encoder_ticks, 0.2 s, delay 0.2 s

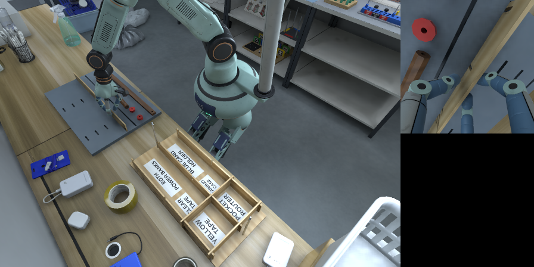R joints 28 26 113 21 25 -47, 410 -211 54, 16 0 -99, 99 3 16, 27, tips 0 -20 147, 19 11 147, -19 11 147. Torso joints 199. Base. Camera 604 620 810, -41 -47 -78, -75 66 0
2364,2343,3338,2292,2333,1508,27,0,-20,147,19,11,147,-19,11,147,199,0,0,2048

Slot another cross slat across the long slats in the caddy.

2364,2342,3338,2292,2333,1508,0,0,-3,144,14,8,146,-13,8,146,199,0,0,2048
